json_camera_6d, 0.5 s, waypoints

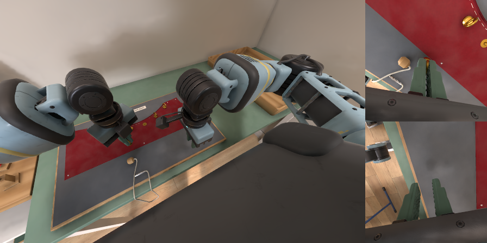R 33 66 411, 1 60 80, -46 -71 54, 21. L -185 65 409, 0 60 80, 53 -68 51, 4. Base. Camera 447, 0 -60 -80
{"right": {"position": [0.033, 0.066, 0.411], "rotation": [-0.890, 0.370, -0.268, -0.456, -0.708, 0.539], "gripper": 0.021}, "left": {"position": [-0.185, 0.065, 0.409], "rotation": [-0.846, -0.427, 0.318, 0.533, -0.678, 0.506], "gripper": 0.004}, "base": [0.000, 0.000, 0.000]}

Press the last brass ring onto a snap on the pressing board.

{"right": {"position": [0.033, 0.066, 0.411], "rotation": [-0.890, 0.369, -0.269, -0.456, -0.708, 0.539], "gripper": 0.021}, "left": {"position": [-0.165, -0.022, 0.476], "rotation": [-0.602, -0.645, 0.470, 0.799, -0.482, 0.360], "gripper": 0.000}, "base": [0.000, 0.000, 0.000]}
